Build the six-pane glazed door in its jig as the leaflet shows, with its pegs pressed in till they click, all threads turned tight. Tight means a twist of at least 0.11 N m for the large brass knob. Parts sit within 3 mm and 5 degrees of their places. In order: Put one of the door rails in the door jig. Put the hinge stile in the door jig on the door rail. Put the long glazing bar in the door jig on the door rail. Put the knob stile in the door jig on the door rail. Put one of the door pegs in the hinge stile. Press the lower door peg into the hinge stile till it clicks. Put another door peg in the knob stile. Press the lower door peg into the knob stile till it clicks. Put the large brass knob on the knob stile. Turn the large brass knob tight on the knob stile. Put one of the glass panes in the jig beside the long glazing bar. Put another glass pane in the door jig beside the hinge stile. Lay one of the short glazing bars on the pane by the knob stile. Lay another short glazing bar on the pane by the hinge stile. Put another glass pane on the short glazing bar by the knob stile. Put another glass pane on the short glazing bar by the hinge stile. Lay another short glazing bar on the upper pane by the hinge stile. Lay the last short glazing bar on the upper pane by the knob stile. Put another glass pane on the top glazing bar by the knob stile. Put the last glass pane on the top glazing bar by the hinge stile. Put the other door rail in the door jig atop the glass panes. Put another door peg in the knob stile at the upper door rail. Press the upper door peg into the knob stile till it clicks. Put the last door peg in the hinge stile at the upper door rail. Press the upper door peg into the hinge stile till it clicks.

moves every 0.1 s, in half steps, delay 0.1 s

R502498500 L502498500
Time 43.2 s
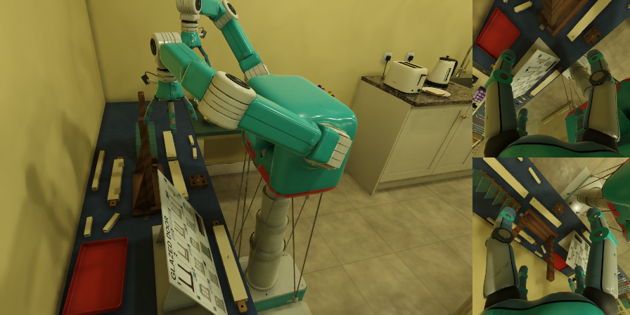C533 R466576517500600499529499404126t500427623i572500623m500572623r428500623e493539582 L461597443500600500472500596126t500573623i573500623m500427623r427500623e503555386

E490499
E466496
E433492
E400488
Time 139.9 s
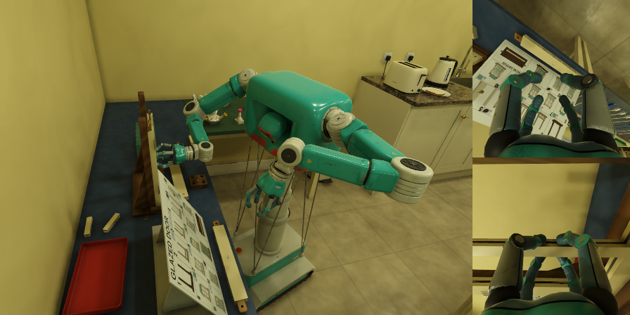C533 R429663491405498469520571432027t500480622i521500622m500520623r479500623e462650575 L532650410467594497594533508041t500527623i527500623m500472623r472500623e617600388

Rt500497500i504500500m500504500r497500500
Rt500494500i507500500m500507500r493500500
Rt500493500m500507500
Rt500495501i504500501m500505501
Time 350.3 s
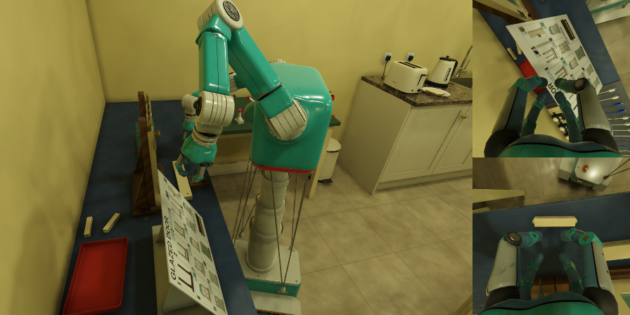C533 R457687567500600501442501419042t500473623i527500623m500528623r472500623e505623619 L482613398472594519587516547019t500516623i517500623m500484623r483500623e495528452

R502498500500500500500
R502498500
hold
hold
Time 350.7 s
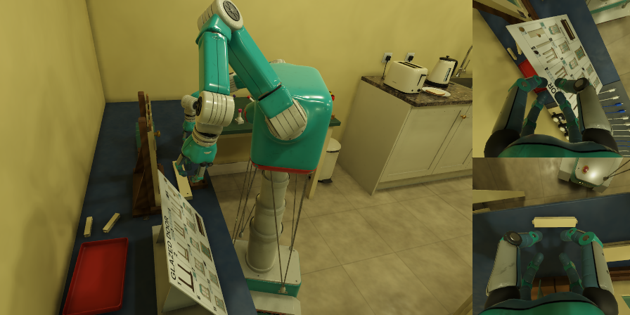C533 R457687567500600501442501419042t500473623i527500623m500528623r472500623e505623619 L482613398472594519587516547019t500516623i517500623m500484623r483500623e495528452

R506510501
R515522505500498500500
R521536506
R523544506
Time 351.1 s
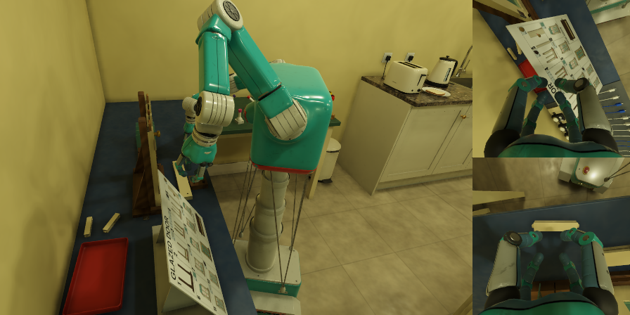C533 R459690567500600501442501418042t500473623i527500623m500528623r472500623e506624619 L482613398472594519587516547019t500516623i517500623m500484623r483500623e495528452

R519544504
R510540501
R504532500500498500500
R504526500
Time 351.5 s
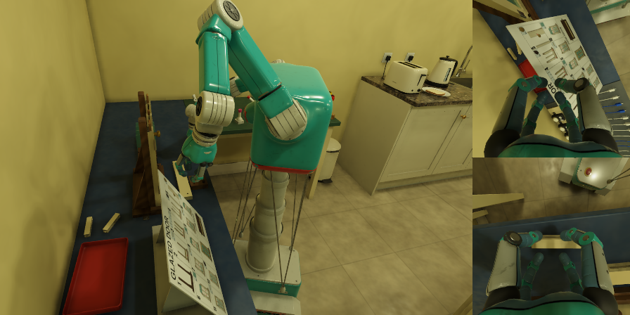C533 R462700568500600501442501418042t500473623i527500623m500528623r472500623e509629619 L482613398472594519587516547019t500516623i517500623m500484623r483500623e495528452

R502514502
hold
hold
Rt500503500i496500500m500496500r503500500
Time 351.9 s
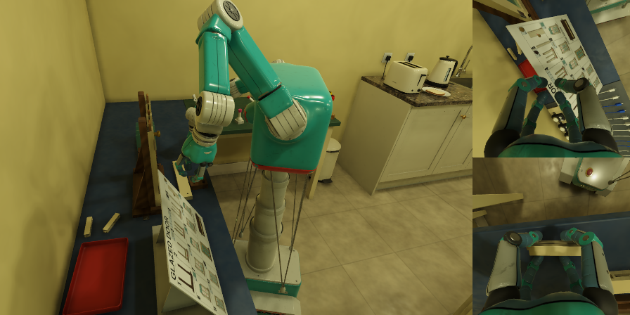C533 R462703568501600501443501418042t500473623i527500623m500528623r472500623e510630618 L482613398472594519587516547019t500516623i517500623m500484623r483500623e495528452

Rt500504500m500495500r504500500
Ri495500500
Rt500504500i495500500m500495500r504500500
Rt500504500i495500500m500495500r504500500
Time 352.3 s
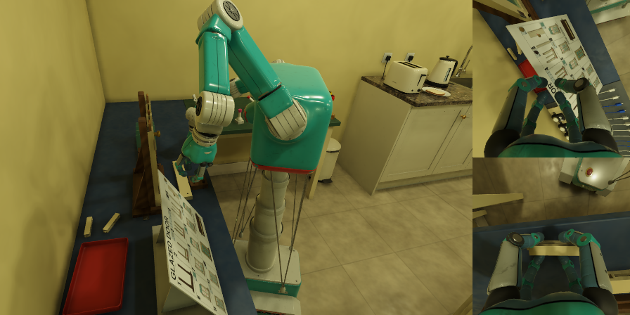C533 R462703568501600501443501418033t500477623i523500623m500523623r476500623e510630618 L482613398472594519587516547019t500516623i517500623m500484623r483500623e495528452

Rt500504500i495500500m500495500r504500500
Rt500504500i495500500m500495500r504500500
Rt500504500i500500499m500500499r504500500
Rt500503498i494500497m500494497r505500498
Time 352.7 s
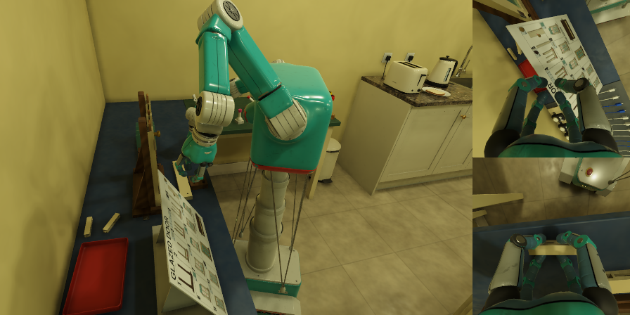C533 R462703568500600501443501418026t500481623i520500624m500520624r479500623e510630618 L482613398472594519587516547019t500516623i517500623m500484623r483500623e495528452

Rt500509495i485500492m500484492r514500493
Rt500514492i477500488m500476487r522500488
Rt500515492i477500487m500476487r522500487
R502496500r521500489
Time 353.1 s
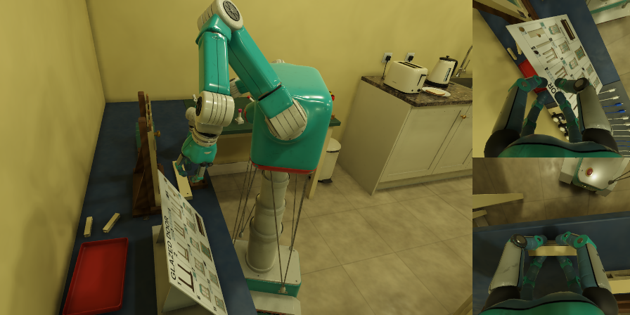C533 R462703568500600501443501418022t500482622i518500622m500518622r482500622e510630618 L482613398472594519587516547019t500516623i517500623m500484623r483500623e495528452

R502486500t500513493
R500472500e495484509
R500460500e493478511
R502456500e495478511
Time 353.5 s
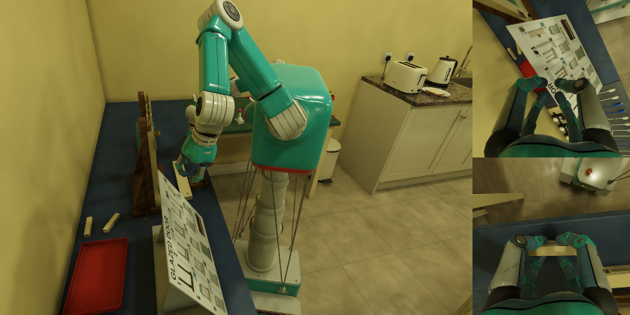C533 R462699568500600501443501418022t500483621i518500622m500518622r482500622e509629619 L482613398472594519587516547019t500516623i517500623m500484623r483500623e495528452

R500458500
R500468500
R502482500
hold
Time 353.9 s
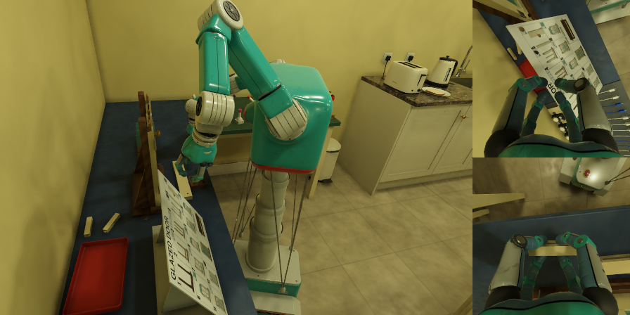C533 R462692568500600501443501418022t500483621i518500622m500518622r482500622e508624621 L482613398472594519587516547019t500516623i517500623m500484623r483500623e495528452

hold
hold
R502486498496500504500
R502474496495500511500
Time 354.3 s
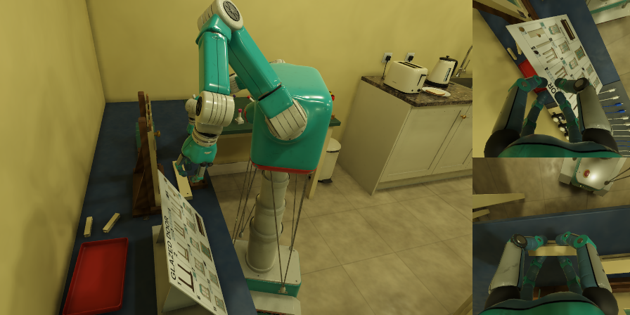C533 R462692568500600500443500418022t500483621i518500622m500518622r482500622e508624621 L482613398472594519587516547019t500516623i517500623m500484623r483500623e495528452

R501462488494500519500
R497452476491500525500
R492442463489500531500
R487434449489498533500
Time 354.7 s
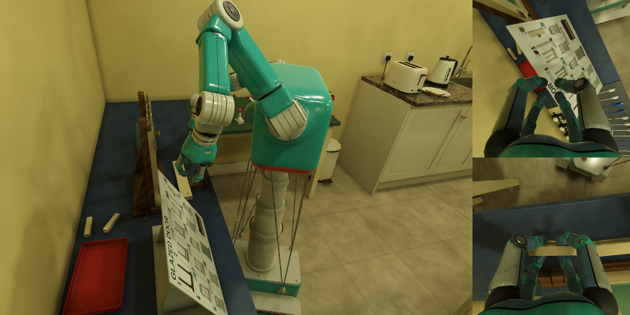C533 R460681563481598494444484418022t500483621i518500622m500518622r482500622e511622625 L482613398472594519587516547019t500516623i517500623m500484623r483500623e495528452

R485432437490498535500
R483430431488500535500
R482428427488500535500
R480428428489500533500
